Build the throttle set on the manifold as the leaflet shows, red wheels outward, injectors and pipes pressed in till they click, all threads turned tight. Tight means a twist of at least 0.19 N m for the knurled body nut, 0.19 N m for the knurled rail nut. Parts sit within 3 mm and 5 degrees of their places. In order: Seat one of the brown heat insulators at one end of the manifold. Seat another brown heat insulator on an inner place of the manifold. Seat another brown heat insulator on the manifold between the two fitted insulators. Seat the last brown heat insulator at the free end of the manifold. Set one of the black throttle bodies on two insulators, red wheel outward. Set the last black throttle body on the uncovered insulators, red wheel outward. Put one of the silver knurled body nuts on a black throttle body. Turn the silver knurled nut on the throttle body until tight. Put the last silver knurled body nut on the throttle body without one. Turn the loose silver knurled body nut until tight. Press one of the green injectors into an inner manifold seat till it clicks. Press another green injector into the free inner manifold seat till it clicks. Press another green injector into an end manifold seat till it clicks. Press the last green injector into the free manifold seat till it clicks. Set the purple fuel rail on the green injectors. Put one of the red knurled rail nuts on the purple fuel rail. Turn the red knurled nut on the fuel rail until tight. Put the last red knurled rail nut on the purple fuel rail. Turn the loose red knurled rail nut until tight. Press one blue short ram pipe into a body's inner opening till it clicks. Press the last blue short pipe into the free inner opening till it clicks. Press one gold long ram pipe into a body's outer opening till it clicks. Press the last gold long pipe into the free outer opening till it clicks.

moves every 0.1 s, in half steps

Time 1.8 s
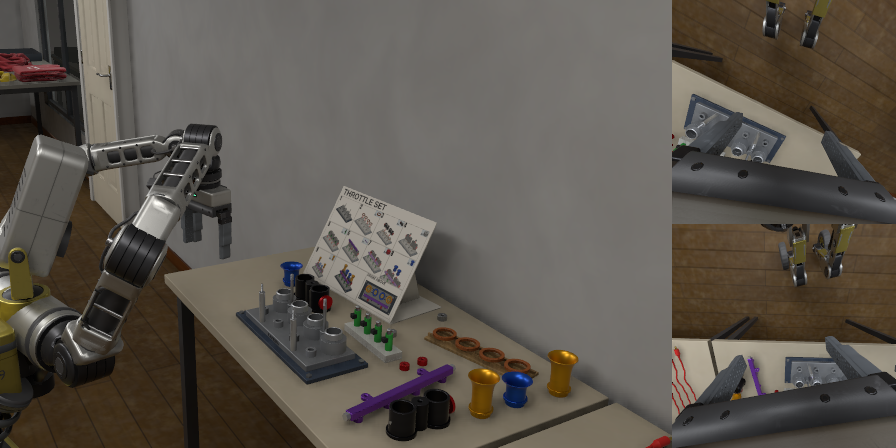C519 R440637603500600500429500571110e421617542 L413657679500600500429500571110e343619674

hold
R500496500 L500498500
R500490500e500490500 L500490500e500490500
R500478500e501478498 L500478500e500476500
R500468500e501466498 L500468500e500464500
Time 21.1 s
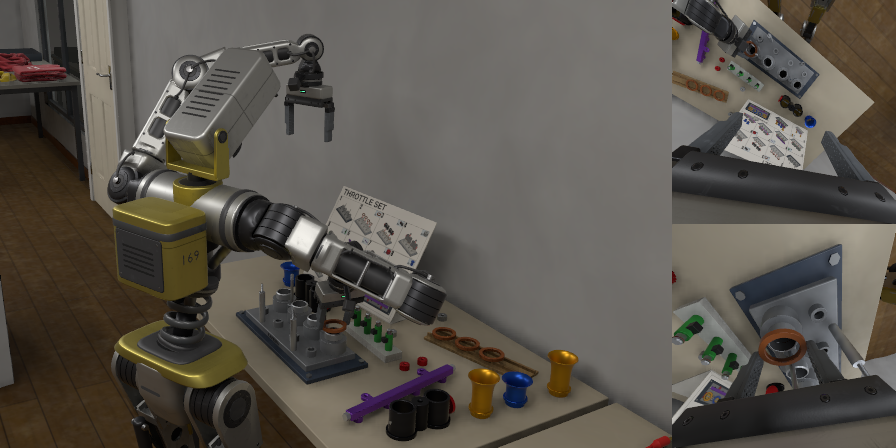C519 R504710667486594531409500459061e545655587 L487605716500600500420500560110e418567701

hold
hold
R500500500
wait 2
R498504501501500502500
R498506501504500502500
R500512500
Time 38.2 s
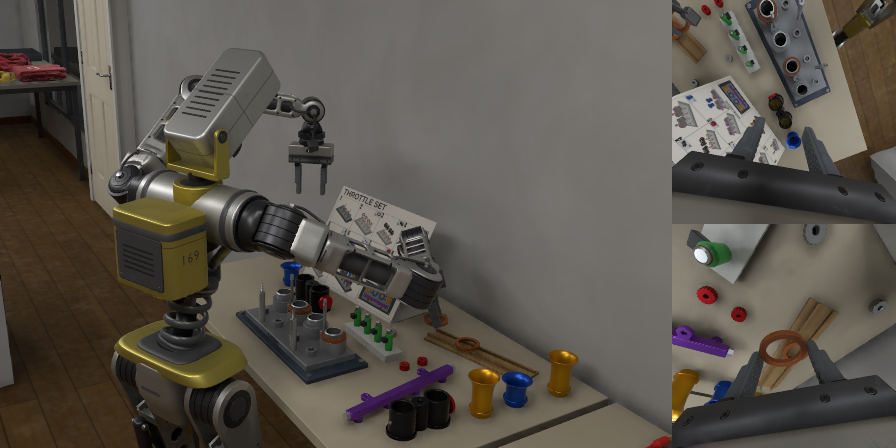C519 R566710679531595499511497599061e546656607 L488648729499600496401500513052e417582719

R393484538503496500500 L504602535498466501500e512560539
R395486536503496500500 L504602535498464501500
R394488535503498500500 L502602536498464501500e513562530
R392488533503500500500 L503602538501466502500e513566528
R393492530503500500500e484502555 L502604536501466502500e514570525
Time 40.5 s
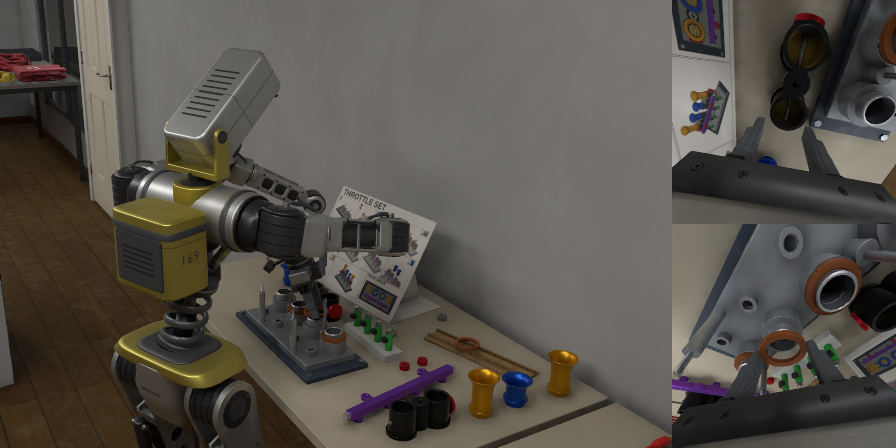C519 R495709684534594496511500599061e534644646 L490712748500600499413500450052e426627731

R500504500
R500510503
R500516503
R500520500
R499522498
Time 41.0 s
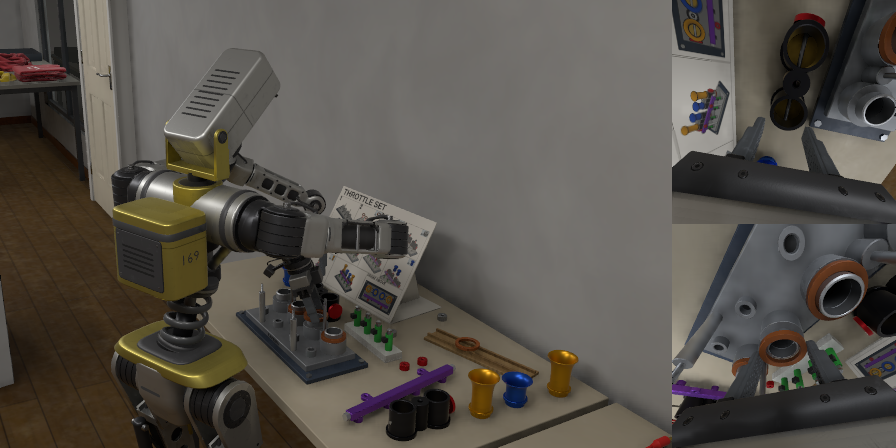C519 R495713684534594496511500599061e533646646 L490712748500600499413500450052e426627731

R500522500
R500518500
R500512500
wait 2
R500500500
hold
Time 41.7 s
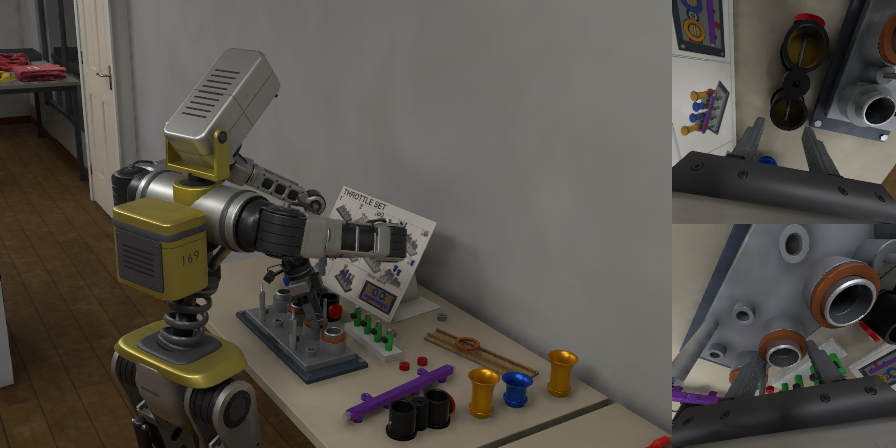C519 R494716685534594496511500599061e533648646 L490712748500600499413500450052e426627731

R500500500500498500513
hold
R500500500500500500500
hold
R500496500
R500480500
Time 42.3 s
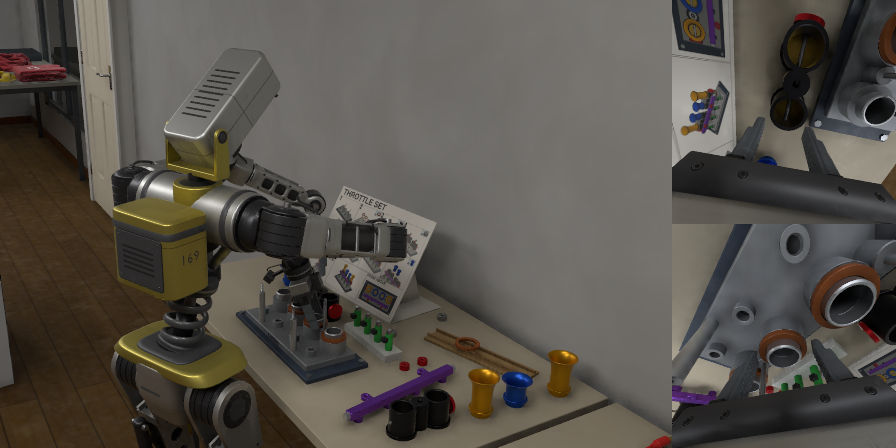C519 R494716684534594497510500599074e533647646 L490712748500600499413500450052e426627731

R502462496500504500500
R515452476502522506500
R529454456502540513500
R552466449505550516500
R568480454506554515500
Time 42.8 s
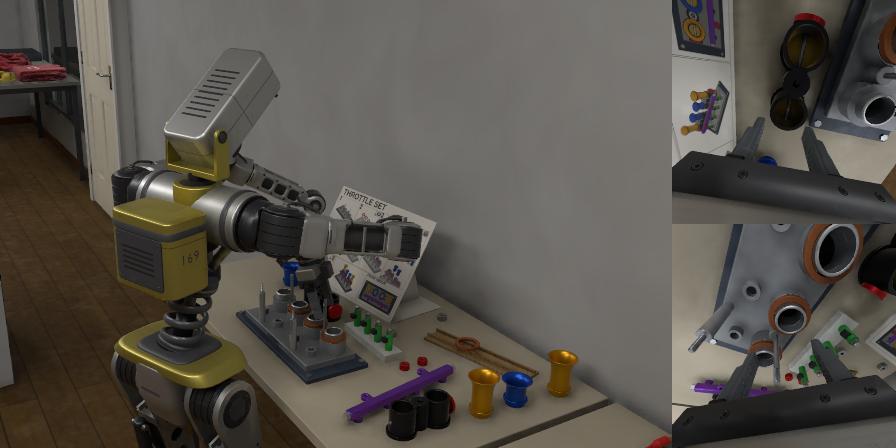C519 R501705677525596492535499594074e541643635 L490712748500600499413500450052e426627731

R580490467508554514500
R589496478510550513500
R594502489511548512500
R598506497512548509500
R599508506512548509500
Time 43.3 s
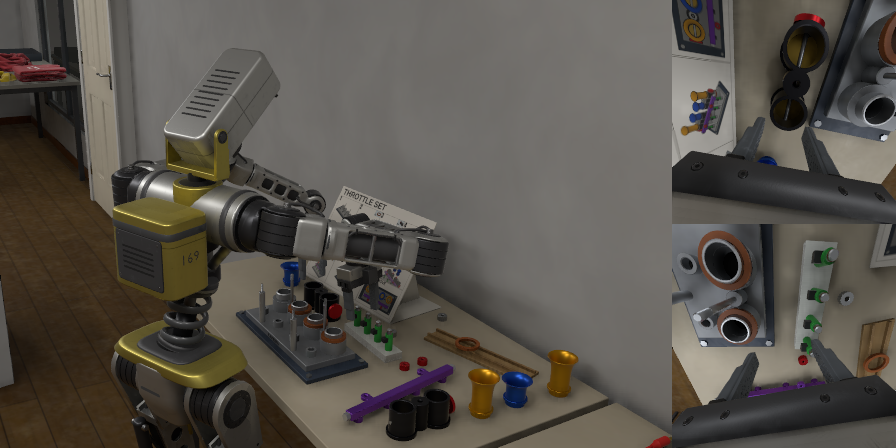C519 R525704672509599493574498567074e550641611 L490712748500600499413500450052e426627731

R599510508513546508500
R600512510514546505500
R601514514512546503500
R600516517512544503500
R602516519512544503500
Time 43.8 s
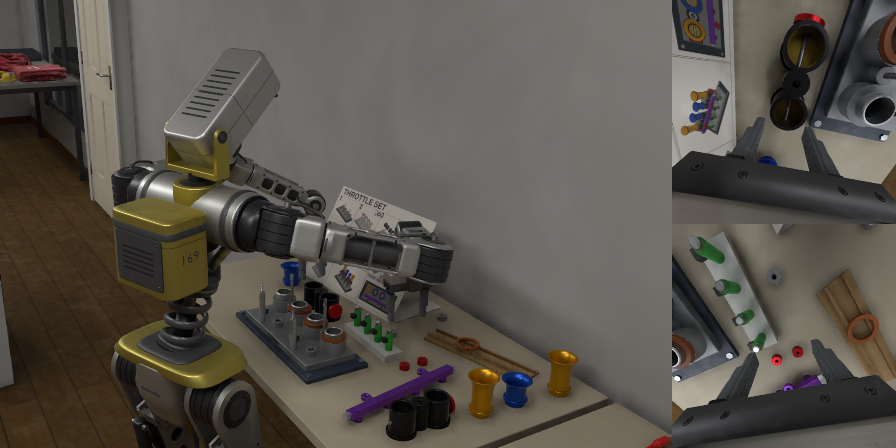C519 R552708675502600502596497529074e551641603 L490712748500600499413500450052e426627731

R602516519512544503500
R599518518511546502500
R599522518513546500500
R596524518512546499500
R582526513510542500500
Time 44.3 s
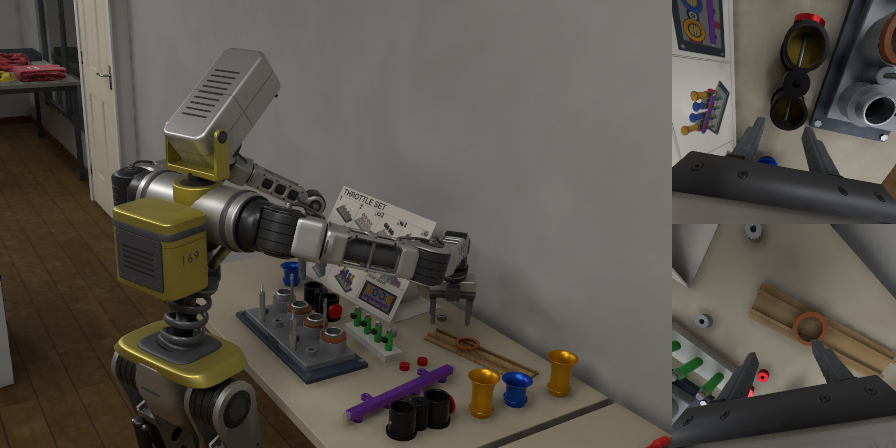C519 R579713680503599512599499486074e550644608 L490712748500600499413500450052e426627731

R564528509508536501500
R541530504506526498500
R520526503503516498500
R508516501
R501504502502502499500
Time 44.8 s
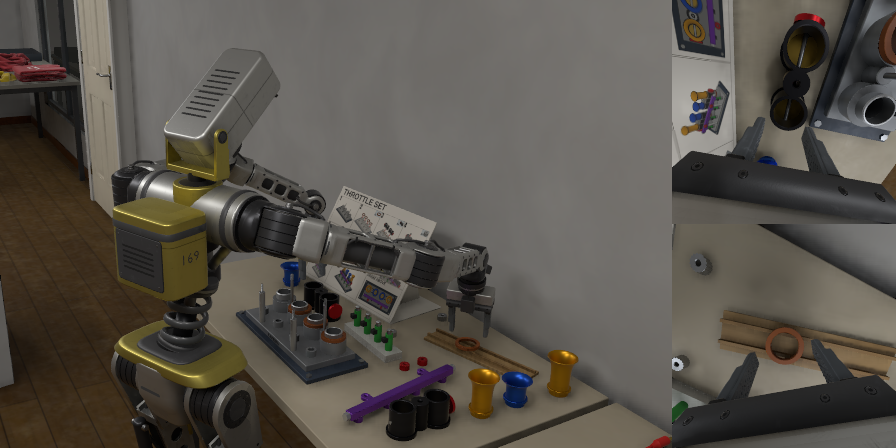C519 R590720681506599516594500465074e548648614 L490712748500600499413500450052e426627731

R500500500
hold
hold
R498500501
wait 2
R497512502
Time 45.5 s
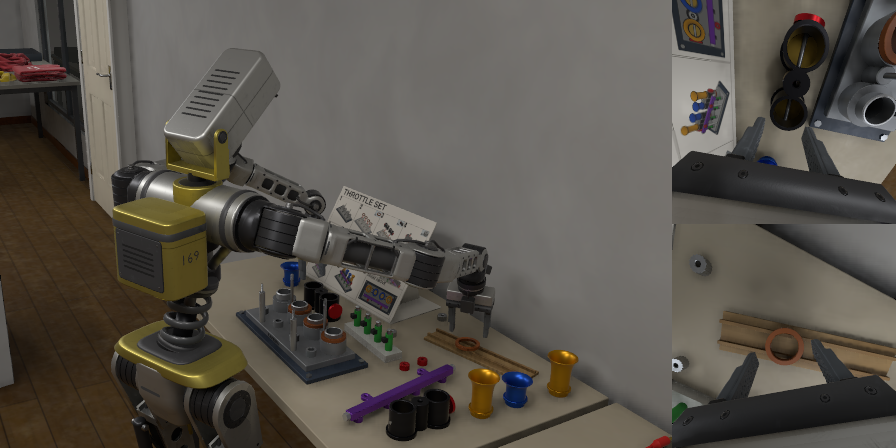C519 R590720681506598516594500465074e548648613 L490712748500600499413500450052e426627731

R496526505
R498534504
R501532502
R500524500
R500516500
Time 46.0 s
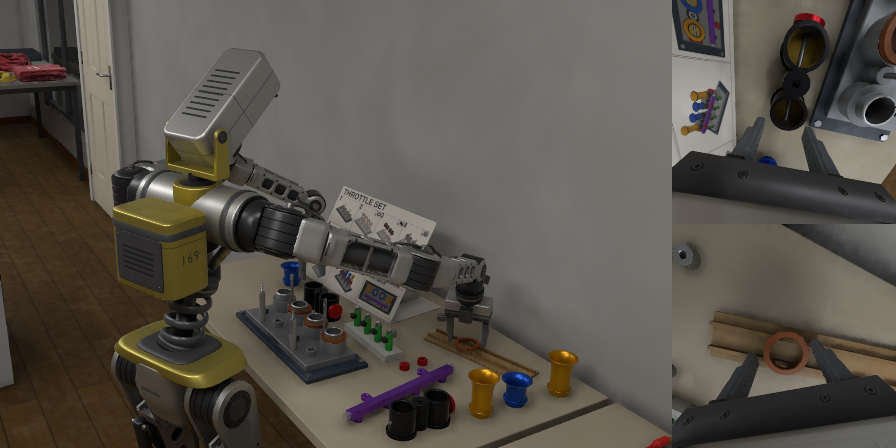C519 R589727681506598516594500465074e546651616 L490712748500600499413500450052e426627731

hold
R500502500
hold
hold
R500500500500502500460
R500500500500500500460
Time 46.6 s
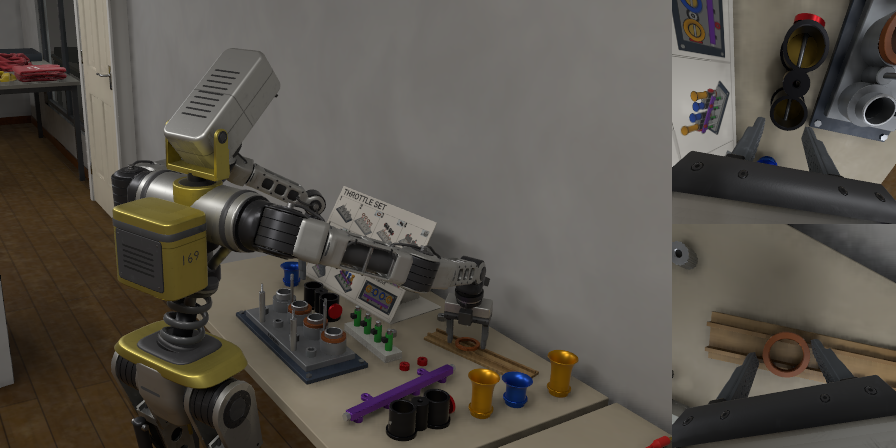C519 R589728681506598516593500464061e546652617 L490712748500600499413500450052e426627731

R500500500500500500460
R502500499500500500490
R499490498500500500490 L503496500498502501500
R499470498500500500490 L506490498494504505500
R489450488500494500500 L512488479491506504500
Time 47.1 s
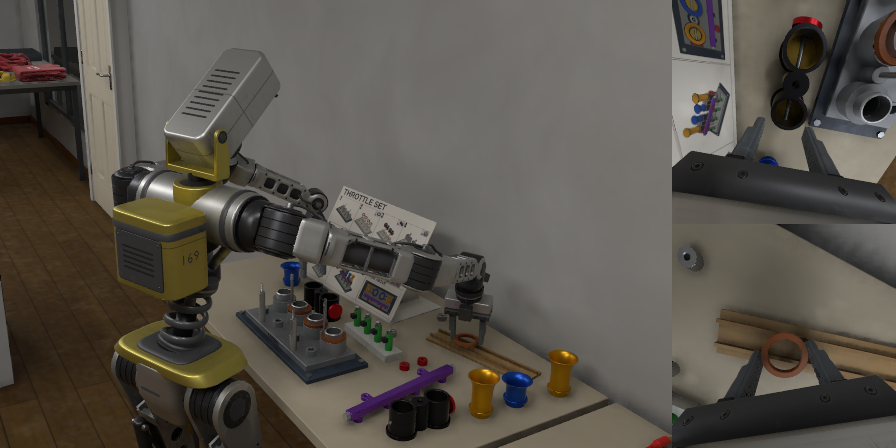C519 R589724681506598516594500465060e547650615 L491711748498600496412497452052e428627731

R467436470501486502500 L517488452490504500500
R448432451500482503500 L518492441498500497500
R441432444498482501500 L523500448508496497500
R440436443500482500500 L521510464512494499500
R440438443501482502500 L514516482509494498500
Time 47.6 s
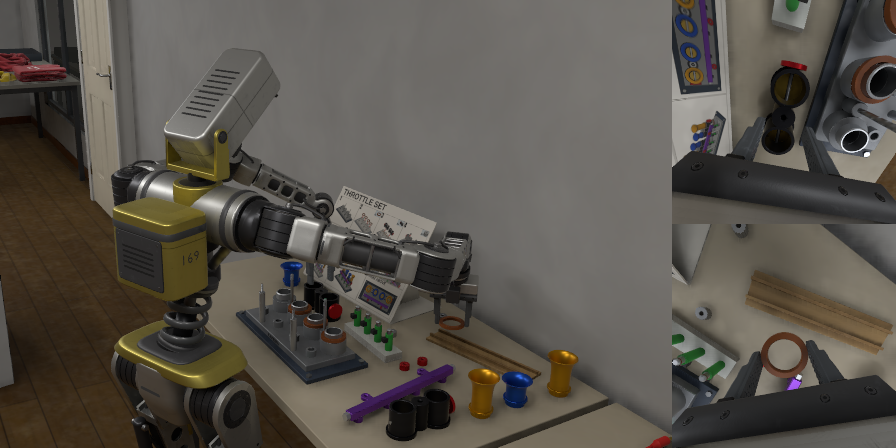C519 R575706668504598517598499480060e550641593 L496711735500600499413499450052e431625728

R438436441500482503500 L507512492
R438434444498482501500 L500508497
R444438449498484501500
R454448455500486503500 L498500501501500502500
R462464463500488503500
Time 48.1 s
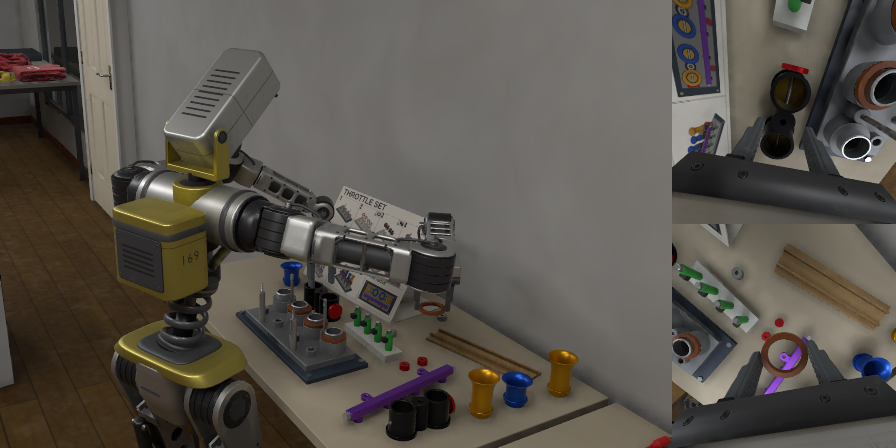C519 R560690654501598518600500495060e547633574 L496713735500600500414500450052e432625728

R472486476498490501500
R485500486500494500500 L501500502
hold
hold
hold
hold
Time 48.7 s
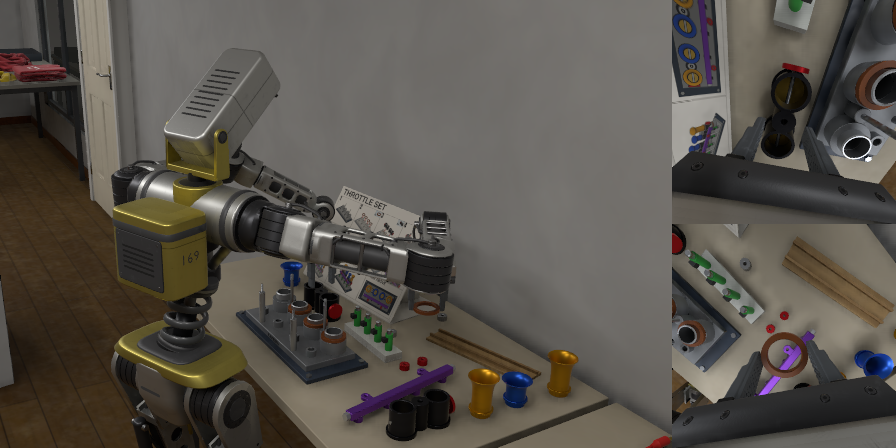C519 R558690651500598518600500498060e546631570 L496713735499600500414500450052e432625728

L500518500499500498500
L502536499
L500548500
L500548500
L500540500
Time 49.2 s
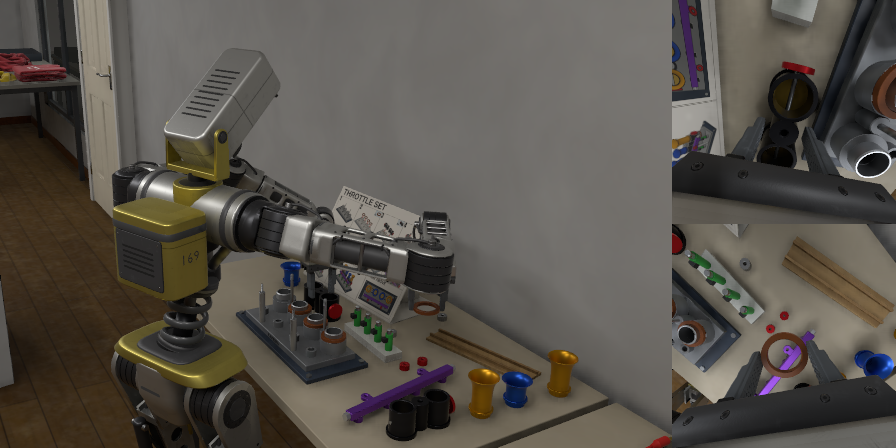C519 R558690651500598518600500498060e546631570 L496722735500600500414500450052e433632726

L500528500
L500518500
L500510500
hold
hold
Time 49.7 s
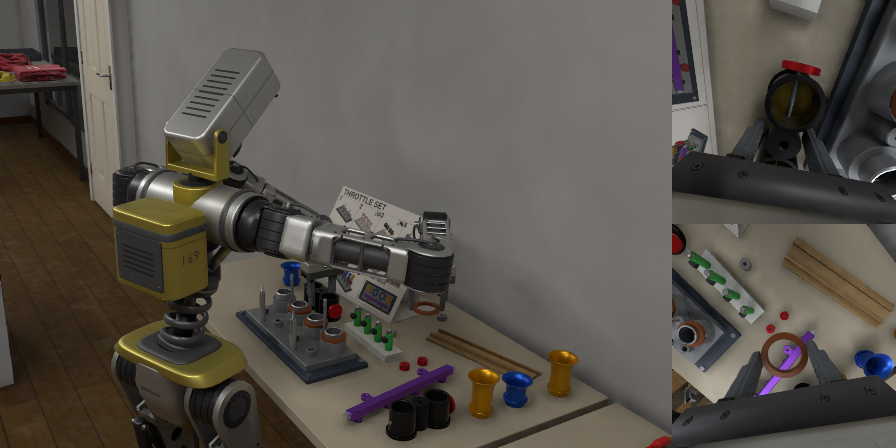C519 R558690651500598518600500498060e546631570 L496726735500600500414500450052e434635725

hold
L500500500500500500460
L500500500500500500460
L500500500500500500460
hold
L502490499
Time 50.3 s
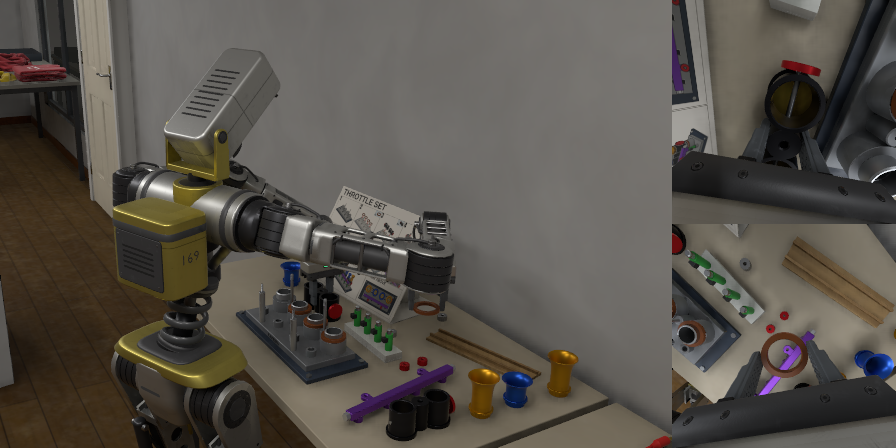C519 R558690651500598518600500498060e546631570 L496726735500600500414500450037e434635725

L500472497500502500500
R492500506500494500500 L498444487502504499500
R482502519500484500500 L492420469503508500500
R466506538499468498500 L488406457501512502500e486418511
R449510558500454497500 L486404451498514501500
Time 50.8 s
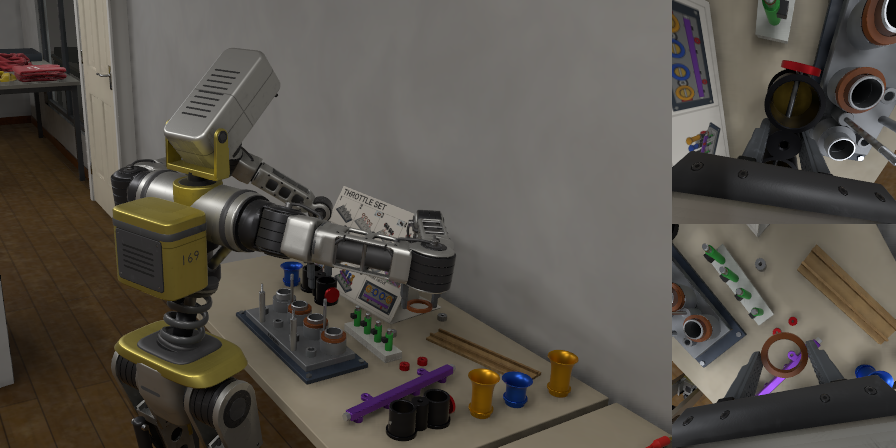C519 R552691657498599517599500516060e547633574 L494709728500600501410500456037e431622728

R438512574502446499500e520516570 L481404454494512499500
R434514579502444499500e518516581 L476406455493512498500
R438514581502444499500 L470406460493512498500
R439516578500444500500 L462408463493512498500
R439514578500444500500 L456408468493510498500
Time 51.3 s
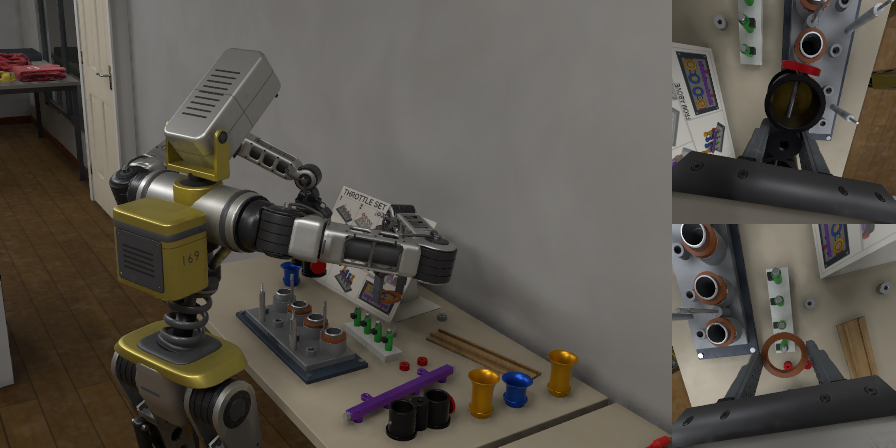C519 R535695679490598514577499563060e551638597 L486684717502600496406500466037e420605731

R440514580503444500500 L450412473493510498500
R440514580503444500500 L444416475494510499500e435450504
R439514578501444502500 L436420478497510500500e431454502
R439514576500444500500 L430424480497510500500e426460501
R438514574500444500500 L424430482498508501500e420466497
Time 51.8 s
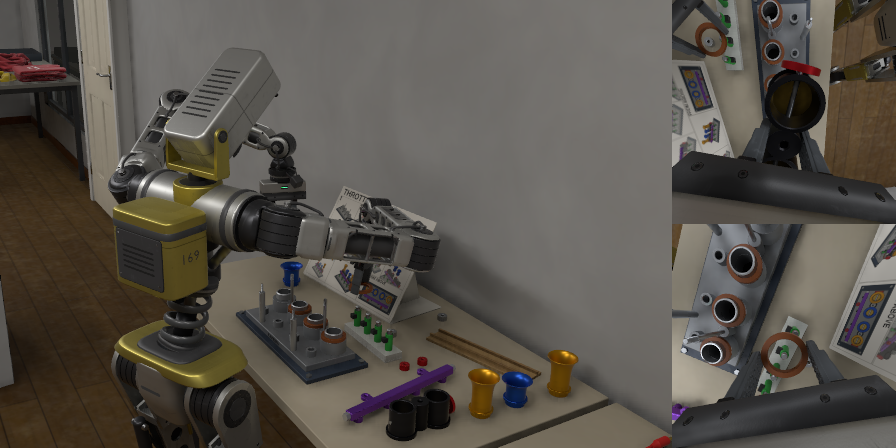C519 R519699700483598507534499594060e547642623 L469663711502600493403501475037e402592732

R438514571498444501500 L421434484503506500500e420470493
R439512568498442501500 L416438485506506501500e416476491
R436510565500440500500 L418446487507506502500e420482490
R436512561500440500500 L424460489507506502500e430488487
R436512555500440500500 L440476493505506504500e446494491
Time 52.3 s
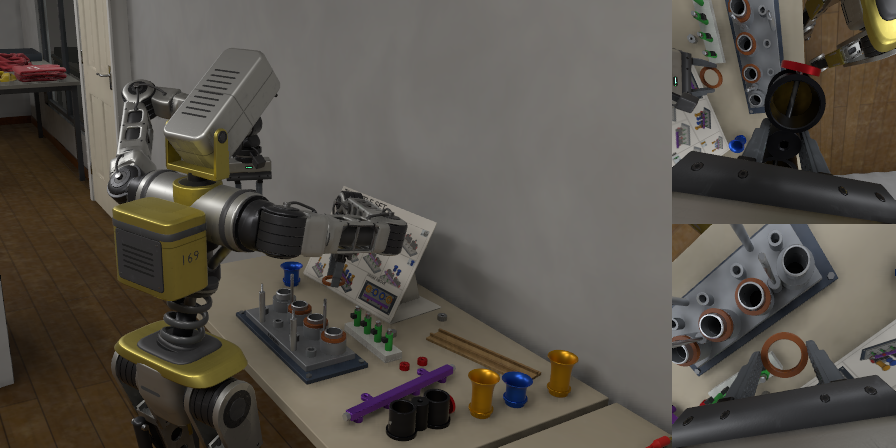C519 R502702718481598495480501598060e532644649 L448650707501600499402501481037e381586730

R437512550500440500500 L459490496504504502500e464500495
R434510542500440500500 L478498497e480502497
R432510533500440500500 Le492500499
R430508520502438499500 L497498500
R428508507502438499500
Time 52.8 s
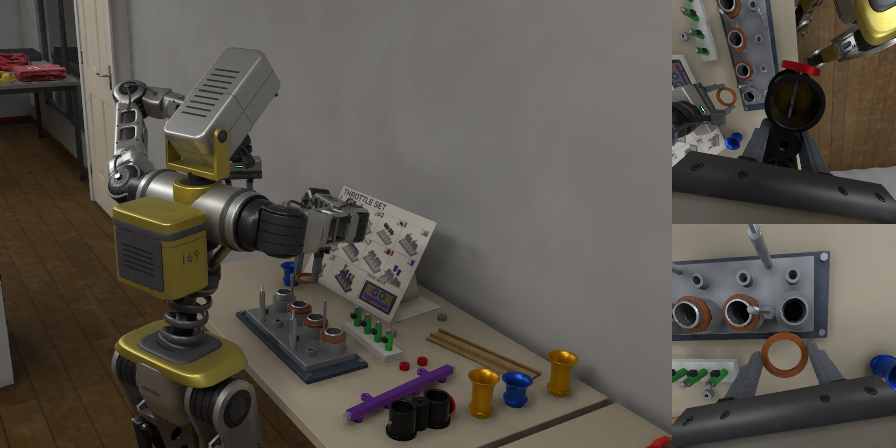C519 R483705726488598486430501571060e512643665 L444650707501600500402501482037e375586729

R432510493502444499500
R441512482503452500500
R456514478504462502500
R473516480501472502500
R488514487500484503500
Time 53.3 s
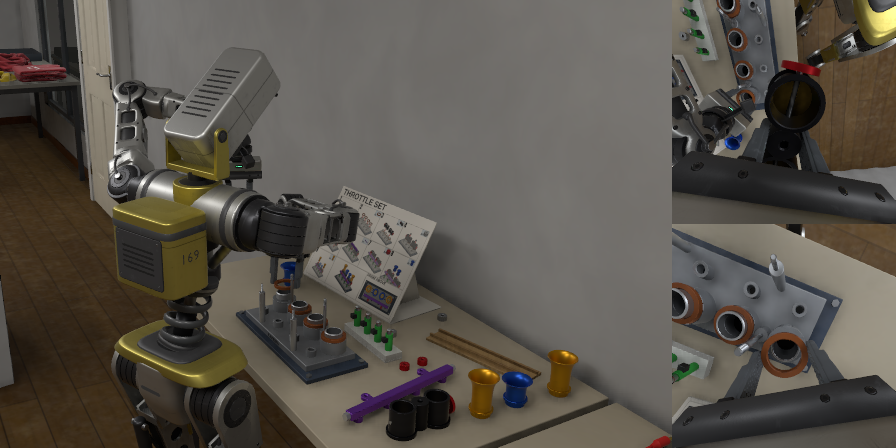C519 R471709722493598484409500541060e506644667 L444650707501600500402501482037e375586729

R494506495
R499500498500500500500
hold
hold
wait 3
R501506502
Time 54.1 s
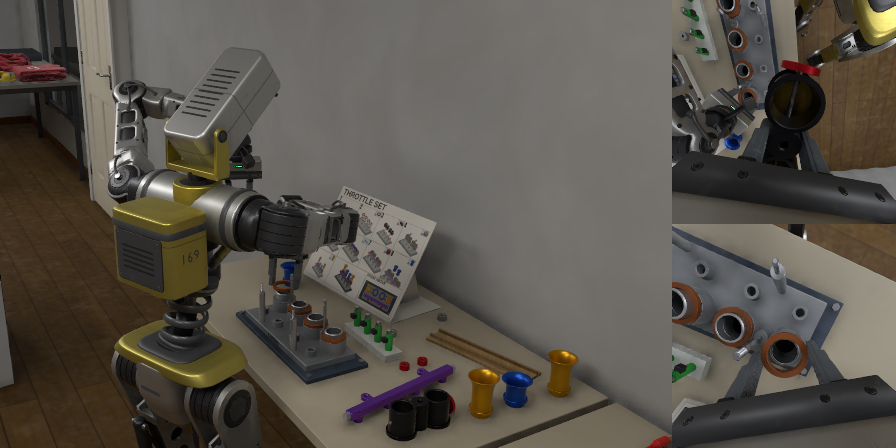C519 R471709722493598484408500540060e506645667 L444650707501600500402501482037e375586729

R501512502
R500516500
R500520500
R500524500
R502524499502500499500
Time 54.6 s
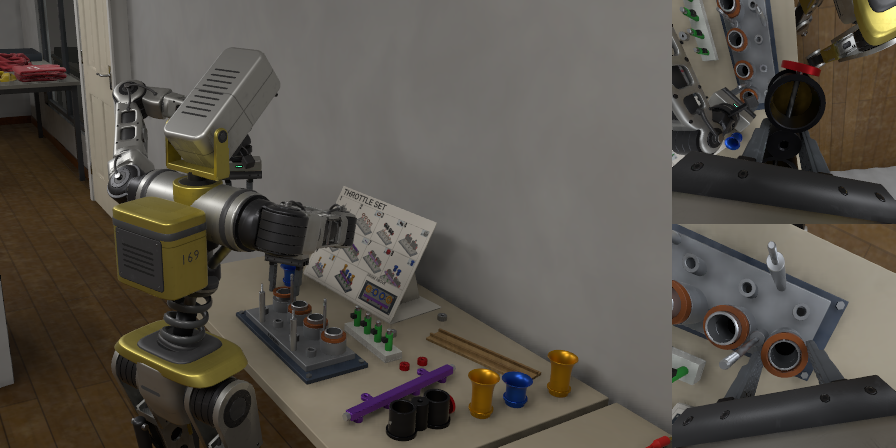C519 R471715722493598484408500540060e505647667 L444650707501600500402501482037e375586729

R500518500
R500510500
R500504500
hold
hold
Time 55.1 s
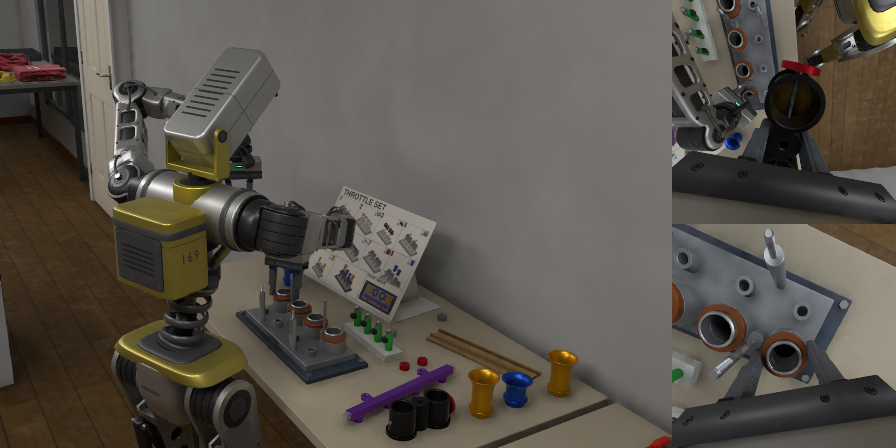C519 R471717722493599484408500540060e504648666 L444650707501600500402501482037e375586729

R500500500500500500510
hold
hold
hold
R500496500
R500480500
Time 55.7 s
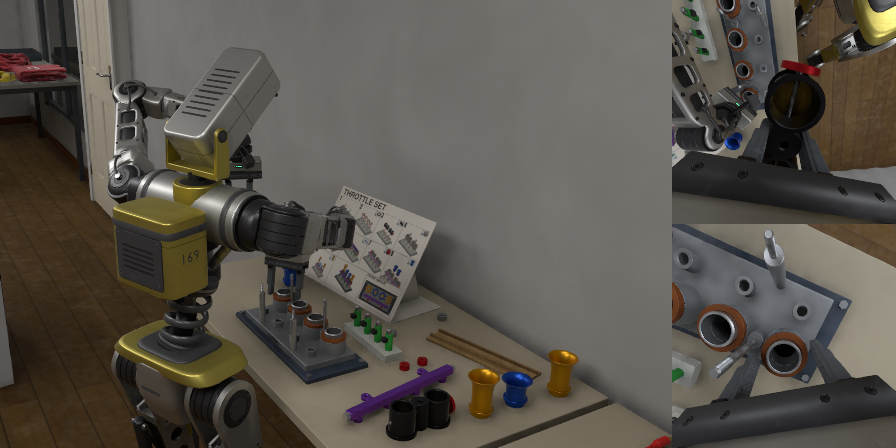C519 R471716722493599484408500540070e504648666 L444650707501600500402501482037e375586729

R507462500500502500500
R538454497506510501500
R568456491512518503500
R586464478514520505500
R588474461512518506500
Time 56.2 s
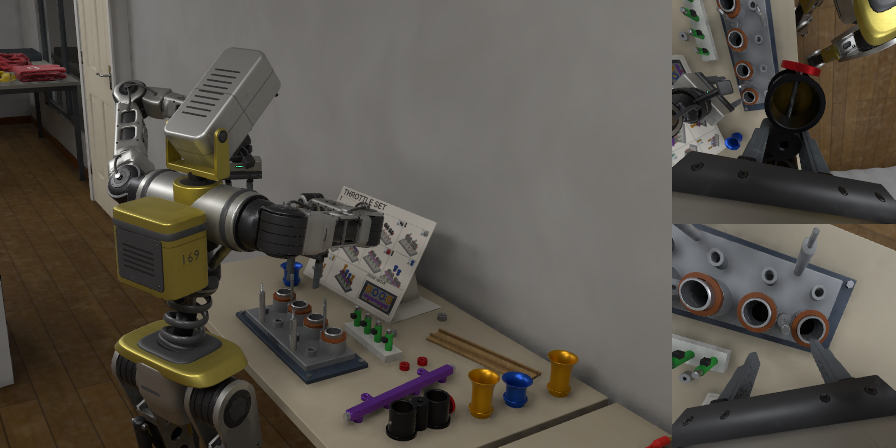C519 R486705719490599494414494551070e520643659 L444650707501600500402501482037e375587729

R584482445509516506500
R576488435509514506500
R569494426506512505500
R564496419505510504500
R559498416504510502500
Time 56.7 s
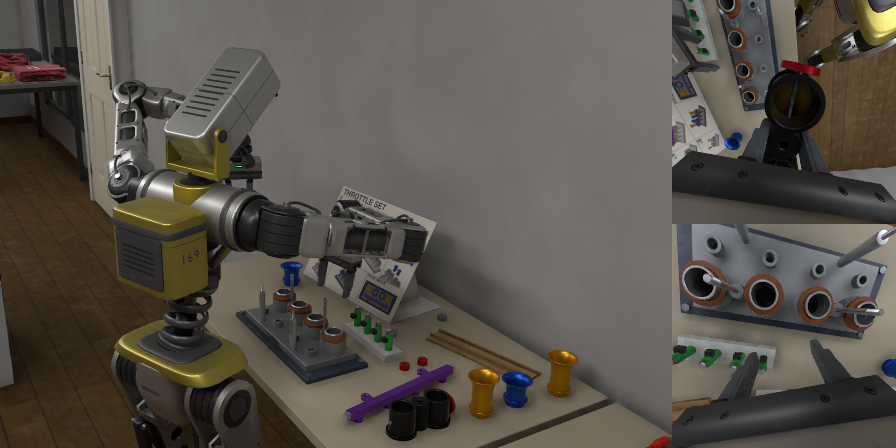C519 R505703700485599503421486560070e541643635 L444650707501600500402501482037e375587729

R555500414502510503500
R553502410502510503500
R550504407502508503500
R546506405501508502500
R545506406500508500500
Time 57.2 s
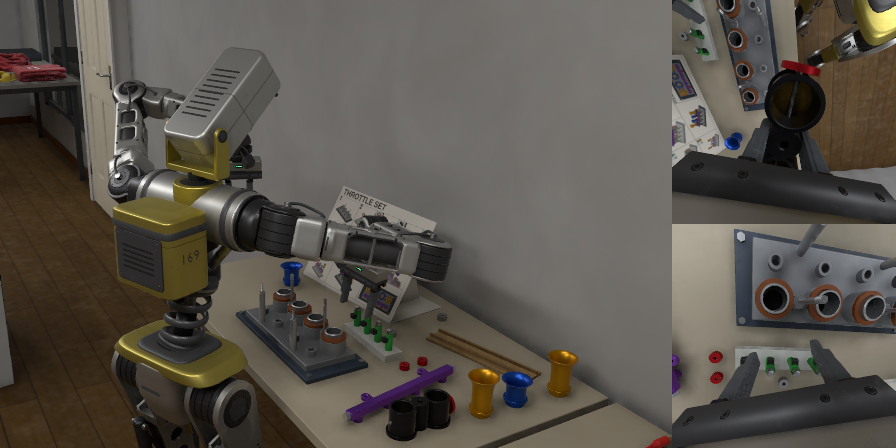C519 R519703675484598507427483566070e550641606 L444650707501600500402501482037e375587729

R542506406499508498500
R541506404497508500500
R540508403497508500500
R538508401499508498500
R536508401499510498500
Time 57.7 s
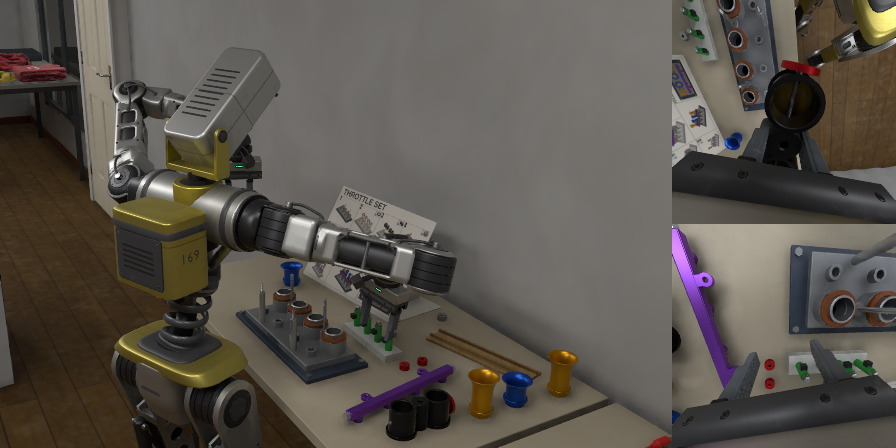C519 R530705648485599507432484572070e548635577 L444650707501600500402501482037e375587729

R536508401498510497500
R537508400496510495500
R537508400496510495500
R536508401495510496500
R536508401494510495500
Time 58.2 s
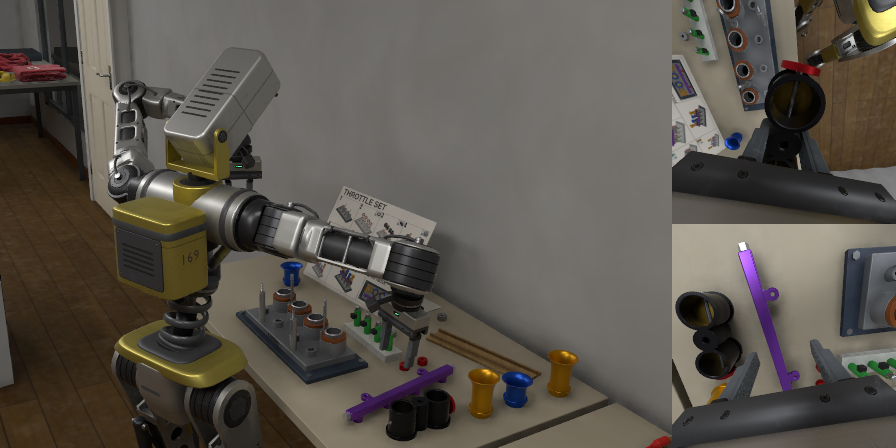C519 R540708621490599505439489578070e536625555 L444650707501600500402501482037e375587729

R538508401494512492500e449468446
R537510402493514490500
R534510412493514490500
R529512426493512490500
R522514449495508494500
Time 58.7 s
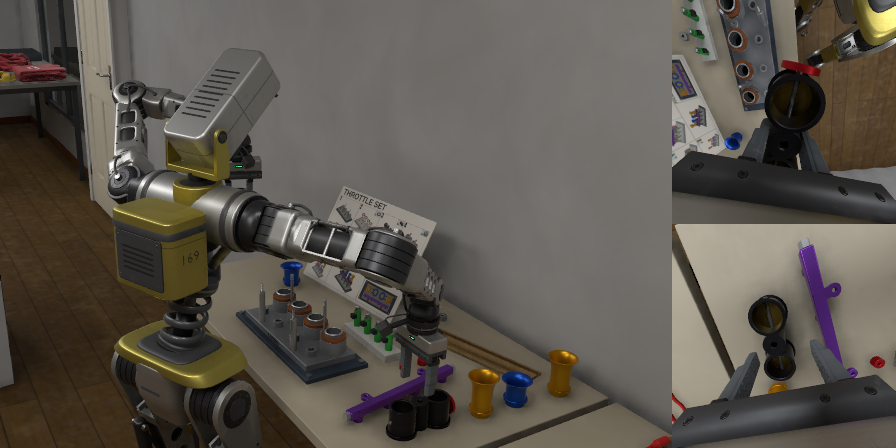C519 R549710598498600500448499585070e525617543 L444650707501600500402501482037e375587729

R514516472496506495500
R506512488
hold
hold
hold
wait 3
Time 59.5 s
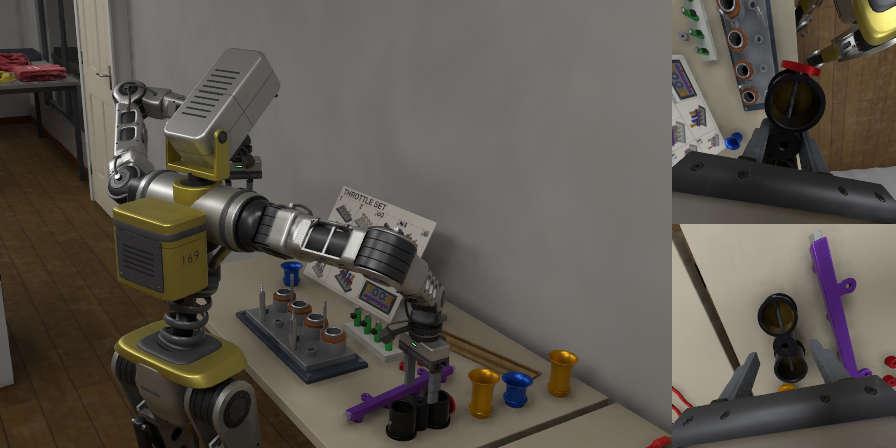C519 R550712596500600499450501586070e524616543 L444650707501600500402501482037e375587729

R500518500502500499482
R498536501
R498548501
R500548500
R500540500
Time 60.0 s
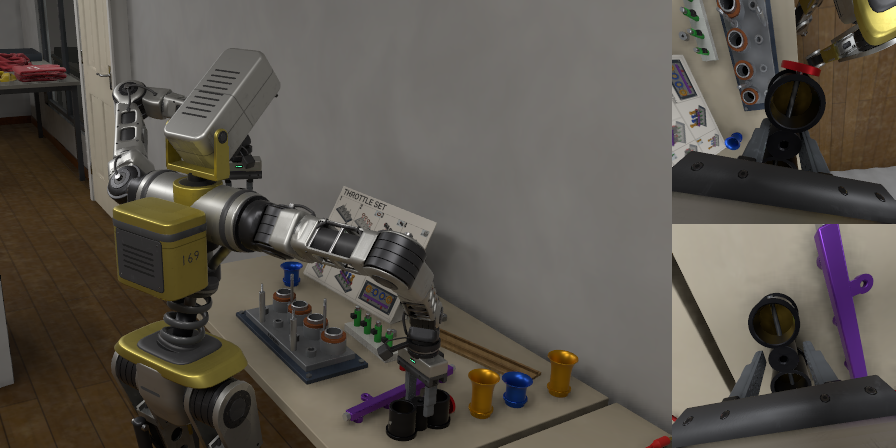C519 R550723596500600500450500586052e528619546 L444650707501600500402501482037e375587729

R502530499
R500518500
R500510500502502499500
hold
R500500500500500500500
hold
R500500500
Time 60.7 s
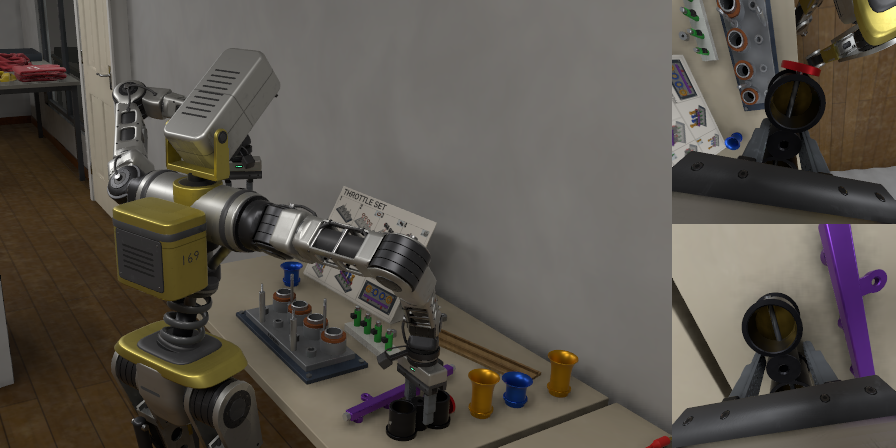C519 R550726596500600500450500587052e531621548 L444650707501600500402501482037e375587729

R500500500500500500460
R500500500500500500460
R500500500500500500464
hold
R500496500
R500480500500502500500
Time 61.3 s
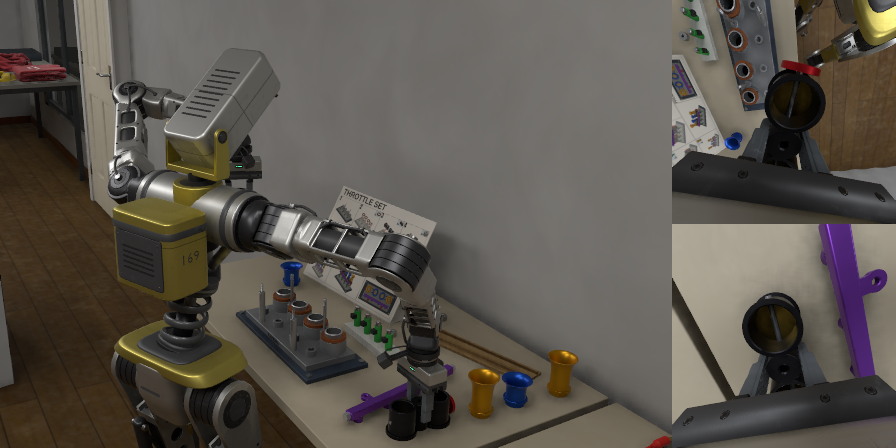C519 R550726596500600500450500587037e530621548 L444650707501600500402500482037e375587729

R496460505500508500500
R486436525500522500500e478492481
R478420547501534502500
R470420560501538502500
R464430565498540501500
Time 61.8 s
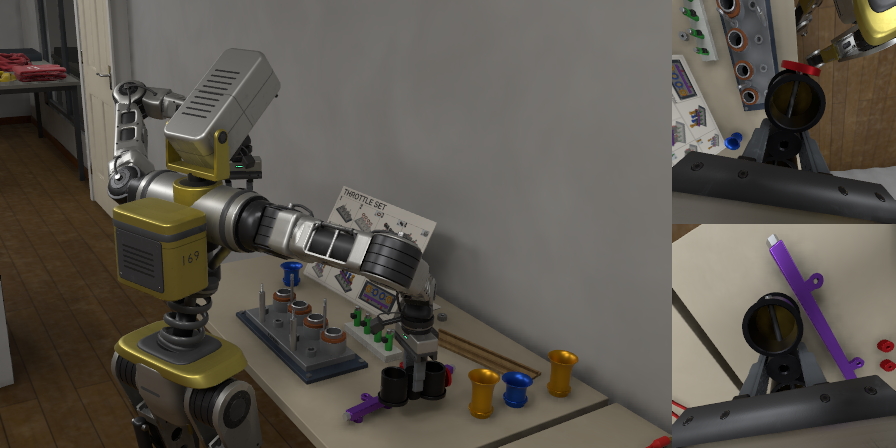C519 R545710605500600500471500596037e527619545 L444650707500600500402500482037e375587729

R460438570498542501500
R460440573501542502500
R457444572501542502500
R454446575500542500500
R452450576500544500500
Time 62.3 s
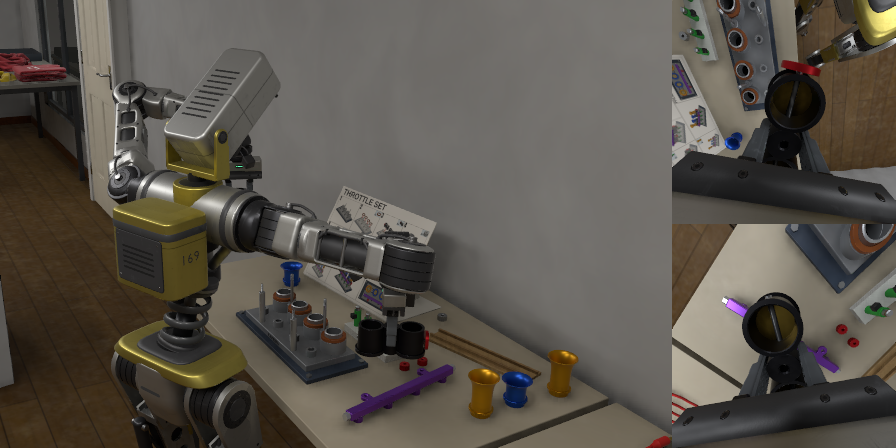C519 R534694624499600500509500600037e536624554 L444650707501600500402500482037e375587729

R452454576500544500500
R449456576500544503500
R448460577501544502500e546522601
R447464580500544500500e543514608
R446468581500544500500e535510616
